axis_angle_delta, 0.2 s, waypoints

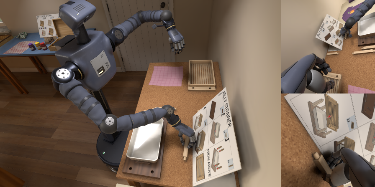R 676 -97 19, 14 -45 -88, 95 30 0, 17, tips 16 31 124, 21 63 125, 4 63 125, -13 58 122, -28 60 109. L 440 349 310, 0 0 -100, -82 57 0, 23, tips 15 -28 124, 21 -65 125, 4 -66 125, -13 -66 122, -27 -68 109. Base. Camera 822 -583 917, -45 57 -68, 86 49 -16

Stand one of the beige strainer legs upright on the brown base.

right position: 0.5 -0.9 3.0; rotation: 0.83 -0.40 0.40 0.3; gripper: 0.3; thumb: 0.1 1.9 -0.6; index: -0.1 -1.1 -0.3; middle: 0.0 -0.6 -0.2; ring: 0.0 -0.2 0.0; little: 0.0 0.1 0.0
left position: 0.0 0.1 0.1; gripper: 2.3; thumb: 0.0 0.0 0.0; index: 0.0 0.1 0.0; middle: 0.0 0.0 0.0; ring: 0.0 0.1 0.0; little: 0.0 0.0 0.0
base: -0.1 0.0 0.0
